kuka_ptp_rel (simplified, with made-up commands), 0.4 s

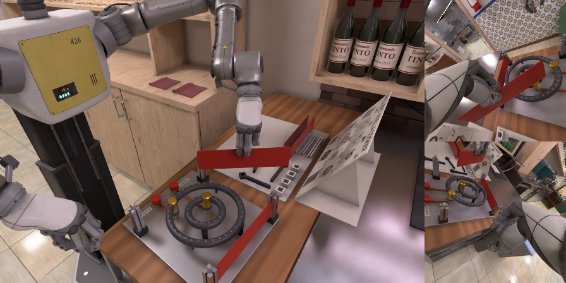R joints 41 97 -63 141 51 -37 43, 487 -322 221, 0 0 -100, 85 53 0, 32, tips 15 27 134, 26 76 135, 7 75 135, -11 43 71. L joints 94 57 -103 108 91 -24 7, 657 95 229, 1 -3 -100, -46 89 -4, 0, tips 17 -43 134, 26 -58 135, 7 -58 135, -11 -47 60. Torso joints 865. Base. Camera 895 -445 676, -43 69 -58, 86 50 -5

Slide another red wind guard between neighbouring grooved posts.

R: PTP_REL {A1 0.06, A2 0.07, A3 0.03, A4 0.07, A5 0.09, A6 -0.02, A7 -0.01}
R: GRIP(32.9)
L: PTP_REL {A1 0.33, A2 -11.04, A3 6.33, A4 -3.35, A5 8.81, A6 -4.17, A7 -12.18}
